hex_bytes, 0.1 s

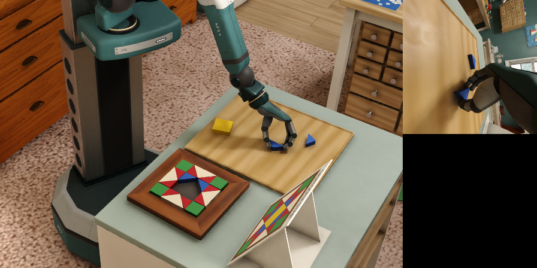R 279 1325 1518, 2 86 -51, 100 -2 -1, 34, tips 15 23 124, 24 72 125, 6 72 125. Base. Camera 1352, 2 65 76, 100 -4 0

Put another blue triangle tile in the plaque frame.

7ED7FE80483C874864BD58008008008007F1801800800800800800800
